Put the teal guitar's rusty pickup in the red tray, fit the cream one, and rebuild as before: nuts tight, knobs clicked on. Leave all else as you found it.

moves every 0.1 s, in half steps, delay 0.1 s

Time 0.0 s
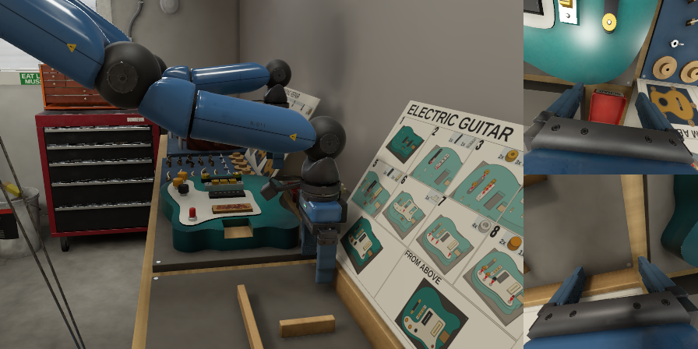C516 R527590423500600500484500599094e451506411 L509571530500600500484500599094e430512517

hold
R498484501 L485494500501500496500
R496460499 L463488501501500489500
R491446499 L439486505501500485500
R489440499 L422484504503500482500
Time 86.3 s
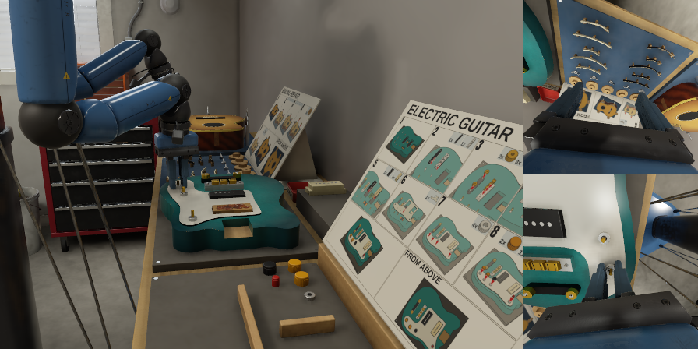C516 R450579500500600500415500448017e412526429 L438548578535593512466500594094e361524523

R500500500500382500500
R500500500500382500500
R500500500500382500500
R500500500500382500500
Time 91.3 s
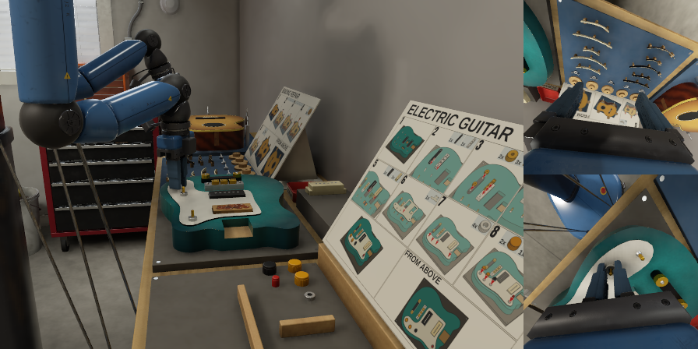C516 R450579500500600500524500597016e412526430 L438548578535593512466500594094e362524523

R500498500500382500500
R500498500500382500500
R500498500500382500500
R500498500500384500500
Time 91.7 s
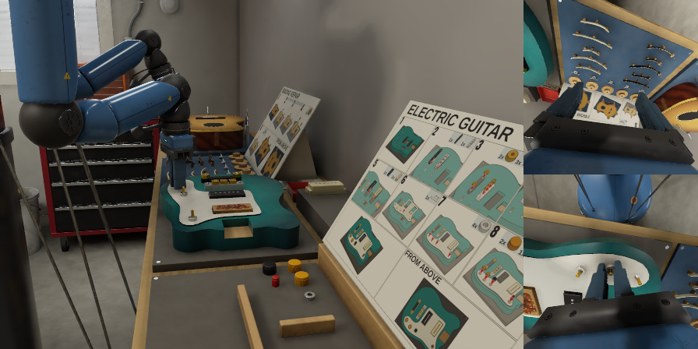C516 R450579500500600500439500579016e412526430 L438548578535593512466500594094e362524523

R500498500500384500500
R500498500500382500500
R500498500501382502500
R500498500501382502500
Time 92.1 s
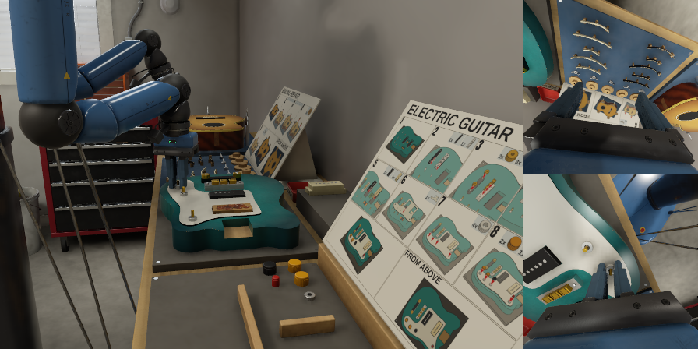C516 R450579500500600500400500502016e412526430 L438548578535593512466500594094e362524523

R498498501500382500500
R498498501500382500500
R498498501500382500500
R500498500500382500500
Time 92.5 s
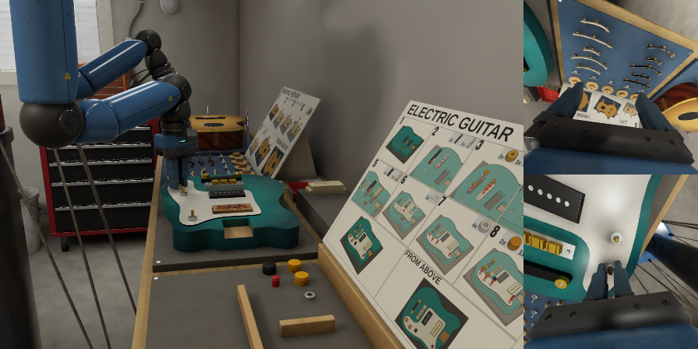C516 R450578500500600500437500423016e412526430 L438548578535593512466500594094e362523523

R500500500500382500500
R500500500500384500500
R500500500500384500500
R500500500500382500500
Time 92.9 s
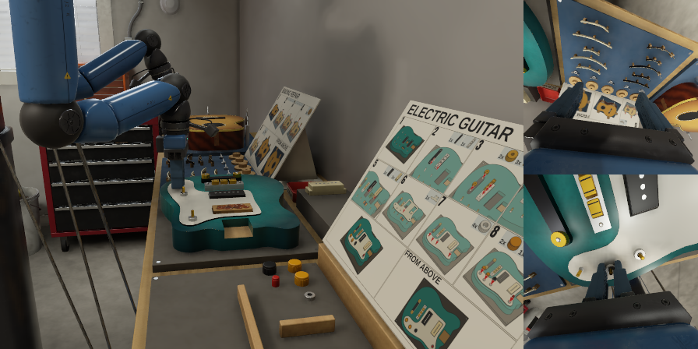C516 R450578500500600500521500402016e412526430 L438548578535593512466500594094e361523523

R500500500500390500500
R499500498501432502500
hold
hold
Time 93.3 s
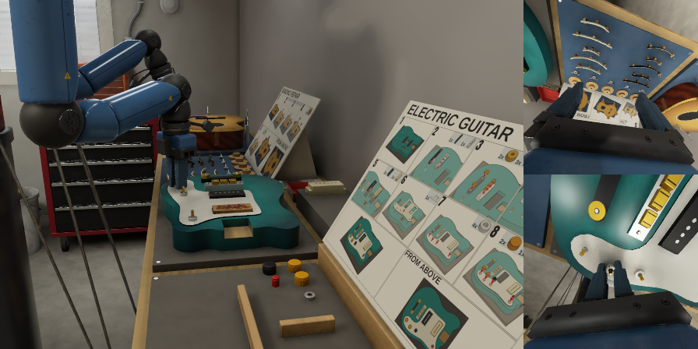C516 R450578500500600500575500434016e412526430 L438548578535593512466500594094e361523523

R500498500500500500500
hold
R500496500
R498494501
hold
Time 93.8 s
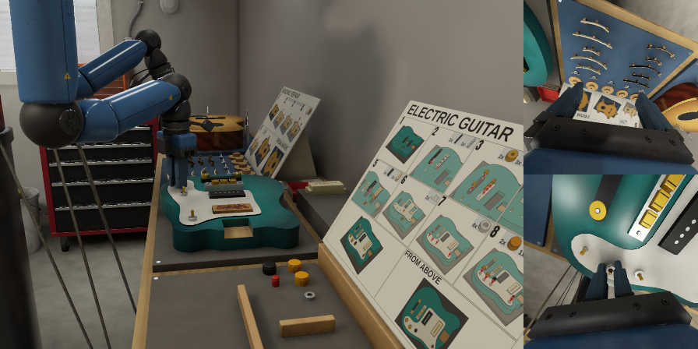C516 R450578500500600500575500434016e412526430 L438548578535593512466500594094e361524523

R500498500
hold
hold
R500478500
R501458497500502500500
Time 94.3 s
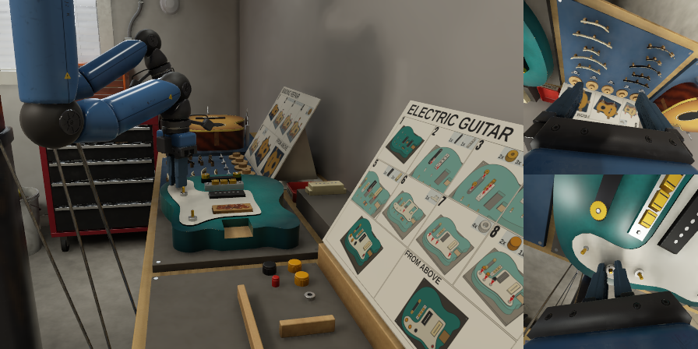C516 R450577500499600500575500434016e412526430 L438548578535593512466500594094e362524523

R513458481500520500500
R526470462500542500500
R539482444500566500500
R548490428497586499500
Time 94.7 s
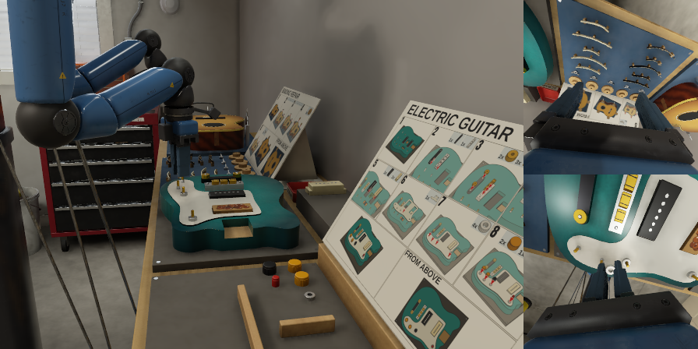C516 R454569494499600501558501419016e411526429 L438548578535593512466500594094e361523523

R556496419497590499500
R559500416497586499500
R559500416497584499500
R559500416497584499500
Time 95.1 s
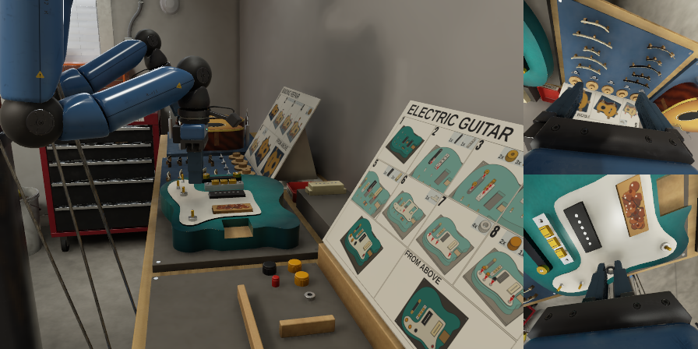C516 R466568476499600500495500400016e406526428 L438548578535593512466500594094e362523523

R560500413497584499500
R560500413497584499500
R560500413497584499500
R561500415497584499500
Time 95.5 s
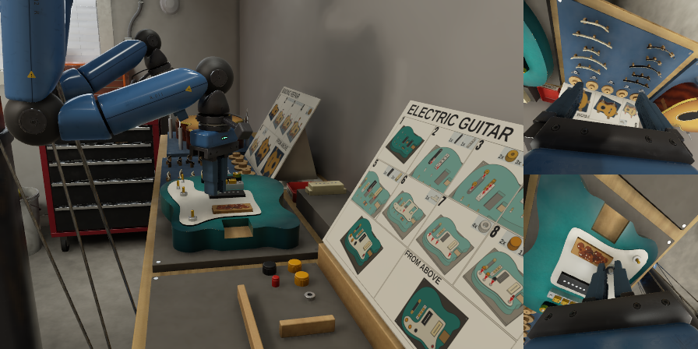C516 R479568458499600501436500423016e405526432 L438548578535593512466500594094e361523523

R560500413497582499500
R560500413497582499500
R561500415498584501500
R561500415498584501500
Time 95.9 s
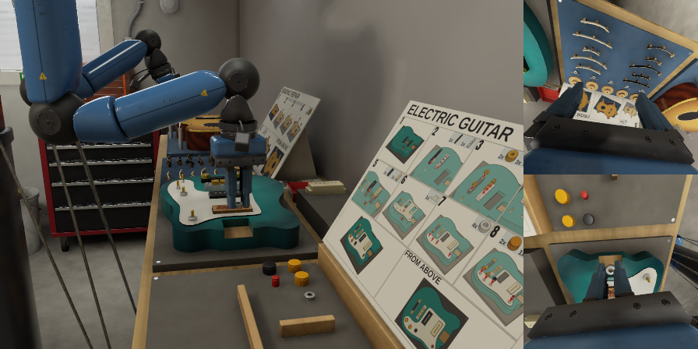C516 R492568439500600501403500476016e413527436 L438548578535593512466500594094e361523523

R560500413497584499500
R560500413497584499500
R560498413500584500500
R561498415500584500500
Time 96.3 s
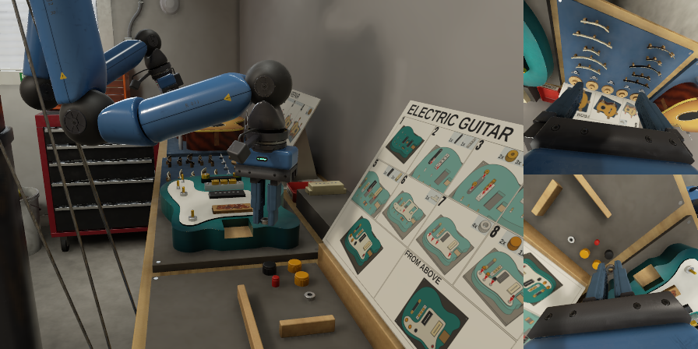C516 R505568420500600501408499539016e426526435 L438548578535593512466500594094e362523523

R561502415497588499500
R558508418497592499500
R551518425498592501500
R546532435498592501500
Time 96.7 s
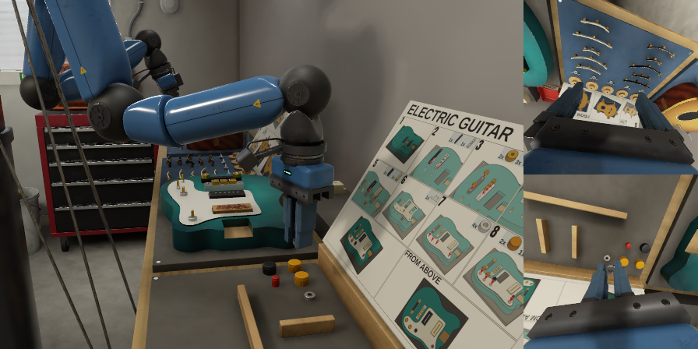C516 R518570402500600501454499589016e441523428 L438548578535593512466500594094e362523523

R533558454499590498500
R521578472499584498500
R509580489497572499500
R502570499497558499500
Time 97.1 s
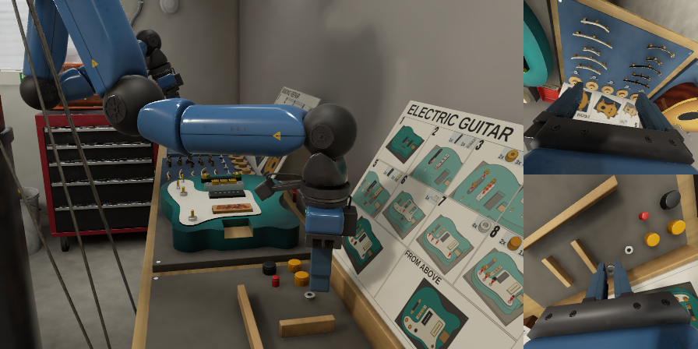C516 R524583392500600500518500598016e450519423 L438548578535593512466500594094e362524523

R499550503499534498500
R501528502
R501512502
R501504502
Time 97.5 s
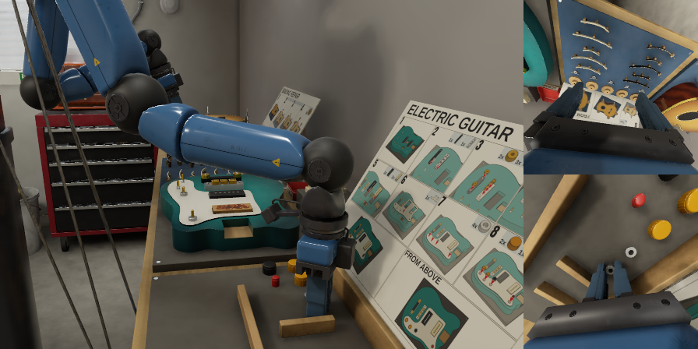C516 R524593392500600500538500592016e451518422 L438548578535593512466500594094e361523523

hold
hold
R500500500501500502511
hold
hold
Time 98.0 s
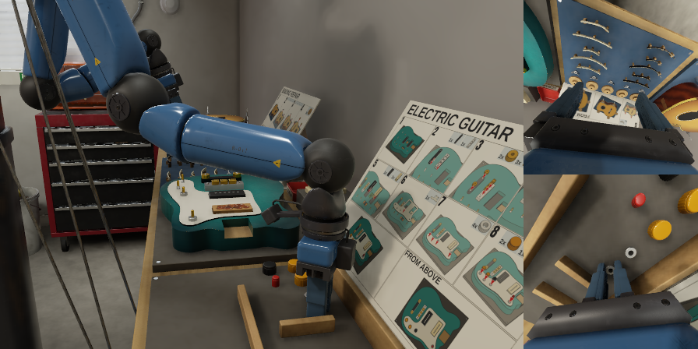C516 R524593393500600500538500592016e452518422 L438548578535593512466500594094e361523523

hold
hold
hold
R498484501
R500458500
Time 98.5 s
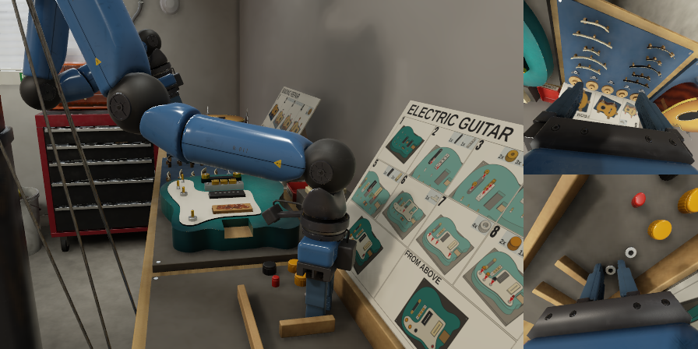C516 R524593393500600500538500592027e452518422 L438548578535593512466500594094e362524523

R497432505500510500500
R490410514500528500500
R475412533500542500500
R459430555500548500500
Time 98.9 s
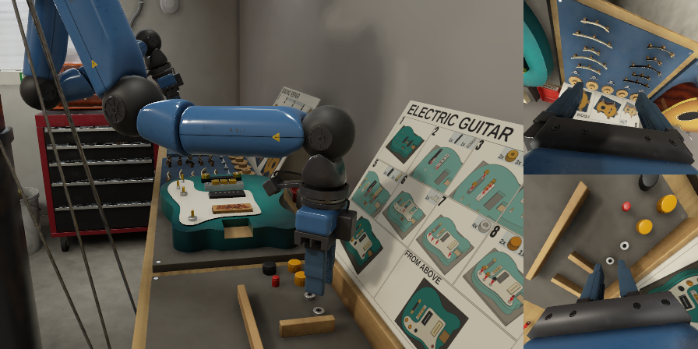C516 R523579394500600500547500588027e449519424 L438548578535593512466500594094e362523523

R446458574501546502500
R439482585501542502500
R436496588500540500500
R436500588502538499500
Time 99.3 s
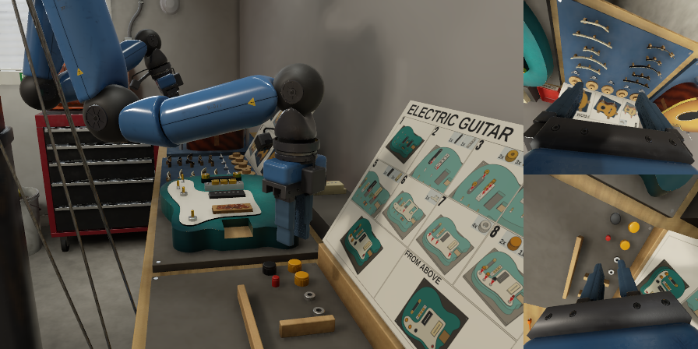C516 R513569409500600499574500568027e437524431 L438548578535593512466500594094e361524523

R436502588503538501500
R436504588501538502500
R436502588501538502500
R436502588503538501500
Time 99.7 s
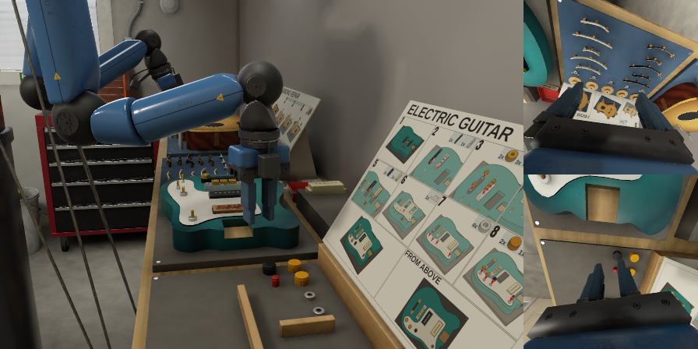C516 R499569428500600499590500544027e421526436 L438548578535593512466500594094e361524523

R436502588502538499500
R436502588500538500500
R436502588503538501500
R436502588503538501500
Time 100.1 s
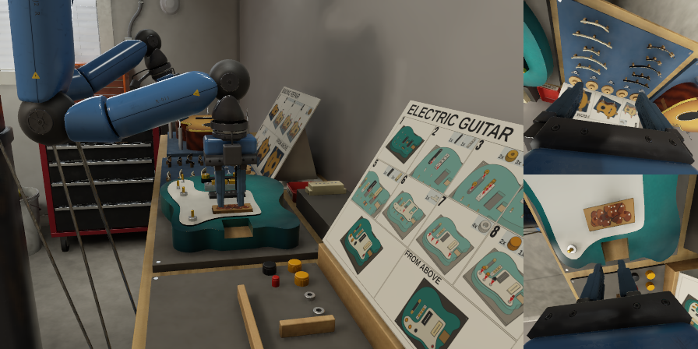C516 R485569447500600499599500517027e407526435 L438548578535593512466500594094e362524523

R436502588502536499500
R436502590502536499500
R436502590501538502500
R436504588501538502500
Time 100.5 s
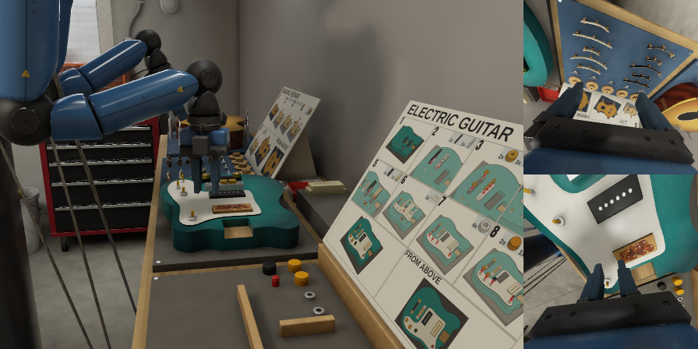C516 R471569466501600499599499489027e402525429 L438548578535593512466500594094e362524523

R442504580503536501500
R451502568503530501500
R463500550503520501500
R480500530501512502500
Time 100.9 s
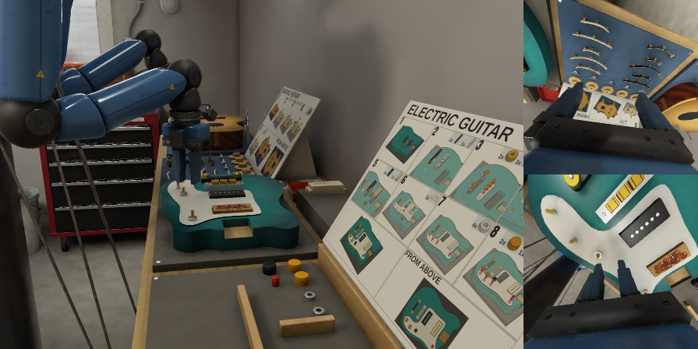C516 R458569484501600499593499464027e406525425 L438548578535593512466500594094e362524523

R492502513501506502500
R496502506
hold
hold
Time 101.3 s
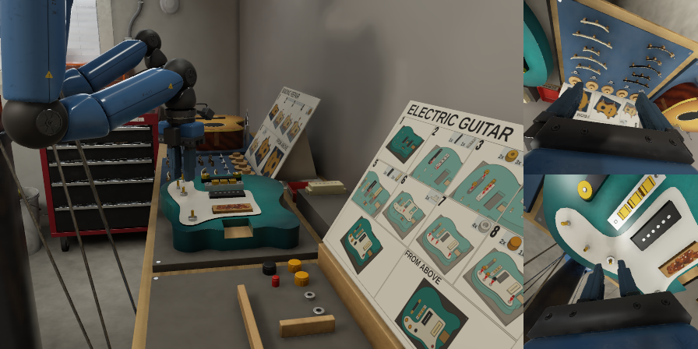C516 R456570488500600500591500458027e408526426 L438548578535593512466500594094e362524523

hold
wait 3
R500518500
R500538500
R500544500
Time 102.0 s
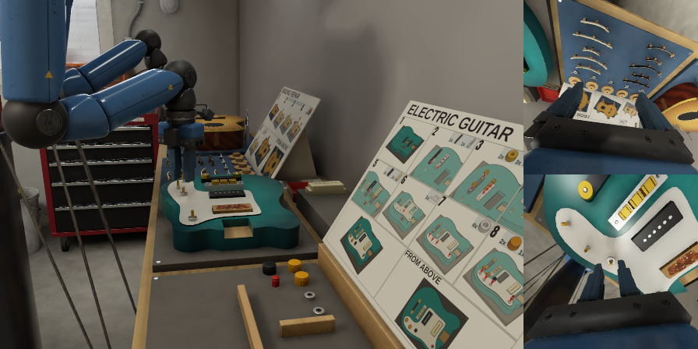C516 R455571488500600500591500459027e407525426 L438548578535593512466500594094e361523523

R500536500502502499481
R500520500
R500506500499500498500
hold
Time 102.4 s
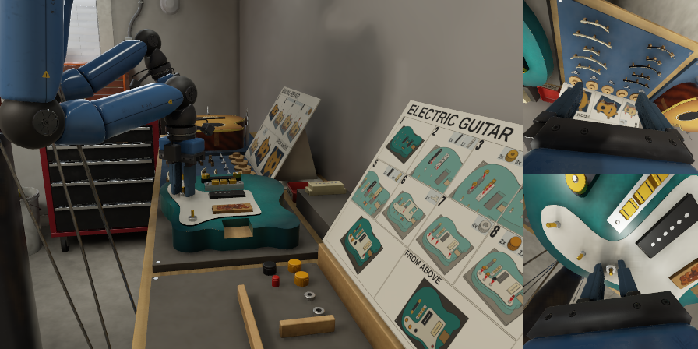C516 R455579488500600500591500458027e407525425 L438548578535593512466500594094e362524523

hold
hold
R500498500501492502500
R500498500501450502500
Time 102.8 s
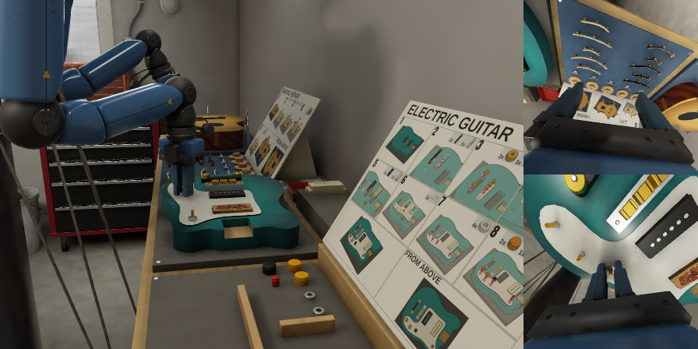C516 R456579488501600500591499458017e407525425 L438548578535593512466500594094e362524523

R500498500500406500500
R500498500500386500500
R498498501500382500500
R498498501500382500500
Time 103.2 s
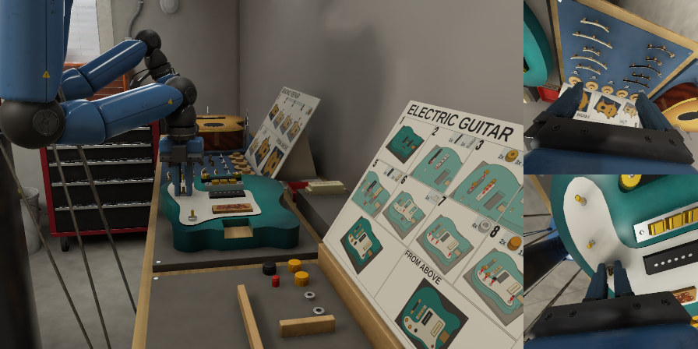C516 R456579488500600500599500516016e407525425 L438548578535593512466500594094e361524523

R498498501501382502500
R498498501501382502500
R498498501500384500500
R498498501500384500500
